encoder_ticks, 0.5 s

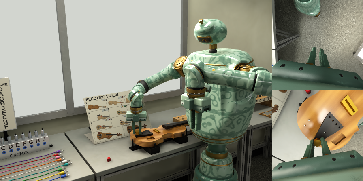R joints 51 50 -62 116 -155 114 144, 396 -231 102, 0 1 -100, -83 56 1, 22. L joints 105 63 -88 114 140 -121 98, 420 300 314, -1 0 -100, -7 100 0, 13. Torso joints 370. Base. Camera 1044 1028 684, -45 -86 -23, -88 47 -3
2626,2616,1342,3365,281,3349,3692,22,3240,2761,1052,3342,3644,666,3158,13,370,0,0,2048

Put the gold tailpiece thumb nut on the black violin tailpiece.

2582,2598,1399,3366,233,3397,3929,34,3240,2761,1052,3342,3644,666,3158,13,370,0,0,2048
